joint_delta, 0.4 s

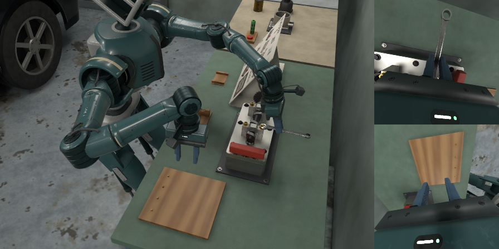R joints 97 75 -76 110 -81 109 121, 384 -374 1054, 0 0 -100, -99 -10 0, 40. L joints 101 -14 -107 35 -81 74 -131, 623 -80 988, 31 -3 -95, -1 -100 3, 13. Torso joints 367. Base. Camera 617 -1061 1823, -24 71 -66, 95 32 0

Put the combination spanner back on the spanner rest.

R500500500500500500501500 L519541508508506518481487 B500500500
